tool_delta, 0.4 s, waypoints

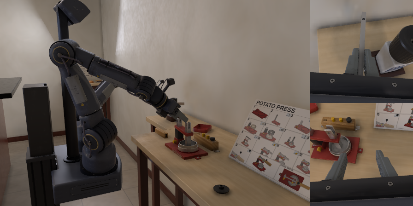R 100 282 1085, 62 64 44, 58 0 -82, 54. L 103 386 1929, 76 65 9, 12 0 -99, 10. Base. Camera 500, 0 20 98, 100 2 0

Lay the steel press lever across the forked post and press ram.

R500500500500500500500 L571534433483500514490 B500500500
